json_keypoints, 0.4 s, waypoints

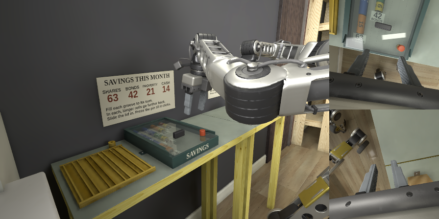R 290 -269 953, -1 1 -100, 84 -54 -1, 30. L 482 -12 964, 18 -12 -98, -53 -85 1, 60. Base. Camera 385 593 1125, 31 -92 -25, -95 -31 -5
{"right": {"points": [290.8, -270.1, 1072.9, 269.0, -255.5, 953.2, 310.8, -282.1, 952.6]}, "left": {"points": [460.8, 2.3, 1081.7, 460.5, -46.4, 964.9, 503.2, 21.4, 964.1]}, "base": [0.0, 0.0, 0.000]}

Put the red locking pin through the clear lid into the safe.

{"right": {"points": [290.8, -269.3, 1073.6, 269.3, -255.5, 953.8, 311.0, -282.4, 953.5]}, "left": {"points": [463.9, 10.0, 1088.1, 463.2, -38.1, 971.1, 505.8, 29.8, 970.3]}, "base": [-0.3, -0.1, 0.001]}
